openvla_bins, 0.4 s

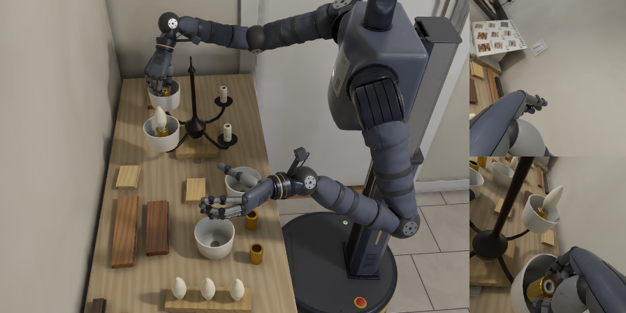R -234 -213 1523, -1 72 69, -36 64 -67, 22, tips 17 21 125, 14 73 126, 7 45 69, -10 41 63, -21 41 57. L -47 62 1040, -95 -28 10, 27 -66 70, 96, tips 15 12 123, 21 -106 124, 4 -106 125, -13 -107 122, -28 -104 102. Base. Camera 1894, 0 -72 -69

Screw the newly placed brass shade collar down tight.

128 128 128 128 128 128 25 112 137 128 142 119 128 128 128 128 128 128 128 128 128 128 128 128 128 128 128 128 255 128 128 128 128 128 128 128 128 128 128 128 128 128 128 128 128 128 128
